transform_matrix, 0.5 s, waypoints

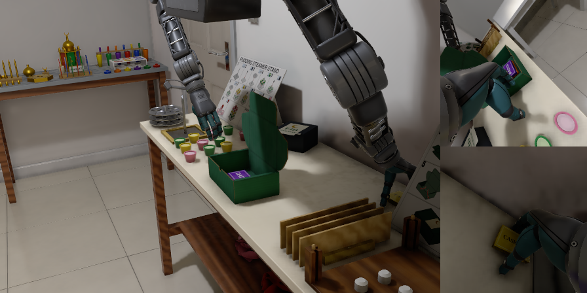R 402 -289 816, 1 -3 -100, 100 -8 1, 92, tips 15 -9 124, 21 96 126, 4 99 125, -12 98 122. L 42 216 927, 22 9 -97, 4 99 10, 66, tips 15 -7 125, 21 -87 125, 4 -87 126, -13 -88 122. Base. Camera -488 -1181 1427, 35 87 -35, 92 -40 -5
right matrix: 0.085 0.996 0.011 0.402 0.996 -0.084 -0.034 -0.289 -0.033 0.014 -0.999 0.816; gripper: 0.092; thumb: 0.015 -0.009 0.124; index: 0.021 0.096 0.126; middle: 0.004 0.099 0.125; ring: -0.012 0.098 0.122
left matrix: -0.975 0.035 0.219 0.042 0.056 0.994 0.089 0.216 -0.215 0.099 -0.972 0.927; gripper: 0.066; thumb: 0.015 -0.007 0.125; index: 0.021 -0.087 0.125; middle: 0.004 -0.087 0.126; ring: -0.013 -0.088 0.122
base: 0.000 0.000 0.000

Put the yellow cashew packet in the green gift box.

right matrix: 0.085 0.996 0.011 0.407 0.996 -0.084 -0.034 -0.290 -0.033 0.014 -0.999 0.819; gripper: 0.074; thumb: 0.015 0.000 0.125; index: 0.021 0.088 0.125; middle: 0.004 0.089 0.126; ring: -0.012 0.088 0.122
left thumb: 0.015 -0.006 0.124; index: 0.021 -0.087 0.126; middle: 0.004 -0.087 0.125
